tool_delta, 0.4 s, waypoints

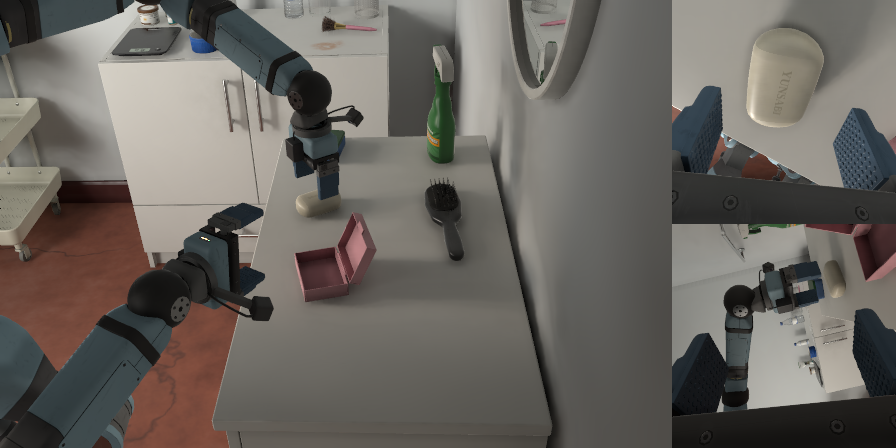R -155 606 834, 55 14 82, -8 99 -11, 94. L -73 698 1156, 0 100 -1, 49 -1 -87, 84. Camera 764, -3 57 82, 100 5 0

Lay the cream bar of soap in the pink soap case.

R500500500500501500500 L502496502501501505499
